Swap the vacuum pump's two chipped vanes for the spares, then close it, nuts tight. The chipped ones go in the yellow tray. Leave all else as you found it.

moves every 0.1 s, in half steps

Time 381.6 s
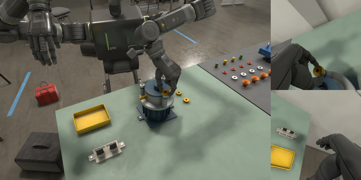C541 R428572388500600500517500401096t515488623i521606624m504606625r487607622l472604602e360564433 L526609373499600499418500557013t514473624i516435625m507455563r490457556l478458551e569554440

L500498502502374498500e388480454
L500496500502376500500
L500498502502376500500e402512458
L502498502502380500500e403512466
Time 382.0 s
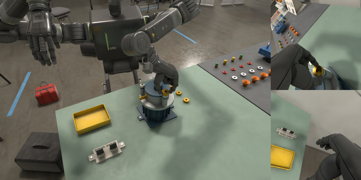C541 R428572388500600500517500401096t515488623i521606624m504606625r487607622l472604602e360564433 L526609373500600500403500476013t514472624i516434625m507455563r490457556l478458551e549553432

L500496502500416500500
L500498502500462500500e464504491
Lt505489498
hold
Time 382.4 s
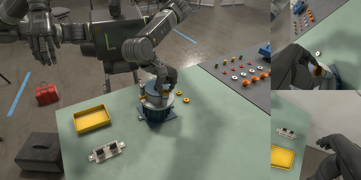C541 R428572388500600500517500401096t515488623i521606624m504606625r487607622l472604602e360564433 L526609373501600499413500451013t514472624i516434625m507455563r490457556l478458551e540553430

hold
L502498500502508502500t502494499i500505499
L502498500502522502500t500499500i500501500
L502498502500560500500t499501500i500499500
